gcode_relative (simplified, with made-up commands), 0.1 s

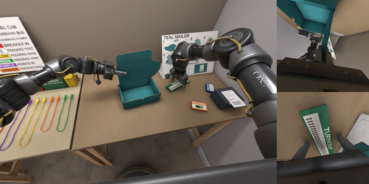R 661 -355 18, 10 -22 -97, 91 42 0, 95. L 648 18 166, 15 -90 -42, 99 17 0, 9. Base. Camera 126 -9 611, 63 -7 -77, -11 -99 0

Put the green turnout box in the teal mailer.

T1 G91 G1 X-0.1 Y-0.1 Z-0.4 A0.0 B0.0 C0.0 S54.6
T2 G91 G1 X0.0 Y0.0 Z0.0 A0.0 B0.0 C0.0 S4.2
